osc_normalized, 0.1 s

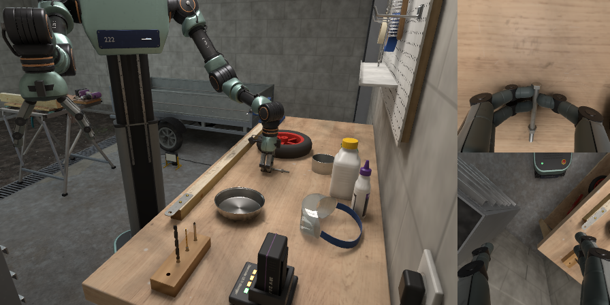R 657 -237 1162, 0 0 -100, 0 100 0, 126, tips 0 -75 146, 12 74 147, -12 74 147. L 497 426 879, 0 0 -100, -70 71 0, 4, tips 0 13 129, 12 -8 130, -12 -8 130. Camera 1409 -112 1390, -86 35 -38, 38 93 0

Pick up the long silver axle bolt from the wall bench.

[0.001, 0.002, -0.001, 0.000, 0.000, 0.000, -1.00, 0.000, 0.000, 0.000, 0.000, 0.000, 0.000, 0.000, 0.000, 0.000, 0.000, 0.000, 0.000, 0.000, 0.000, 0.000, 0.99, 0.000, -0.010, -0.016, 0.000, 0.007, -0.010, 0.000, 0.008, -0.009]
